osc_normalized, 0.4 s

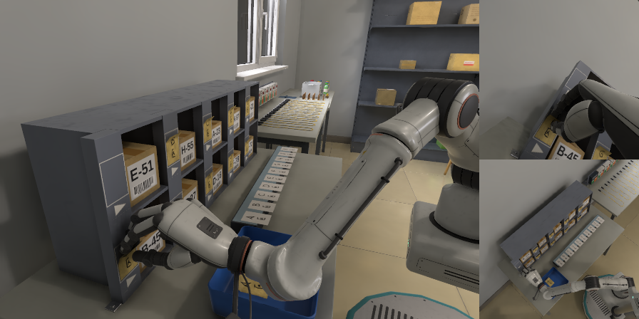R 649 636 122, 83 17 -53, 52 10 85, 5, tips 21 54 177, 34 81 179, 9 81 178, -14 57 94, -31 56 85. Base. Camera 248 925 485, 48 -80 -36, -85 -52 1

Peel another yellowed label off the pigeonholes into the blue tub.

[-0.001, -0.002, -0.038, 0.000, 0.000, 0.000, 1.00, 0.003, 0.048, -0.009, -0.003, -0.017, -0.006, 0.001, -0.011, -0.009, 0.000, 0.000, -0.007, 0.000, 0.000, 0.000, 0.000, 0.000, 0.000]
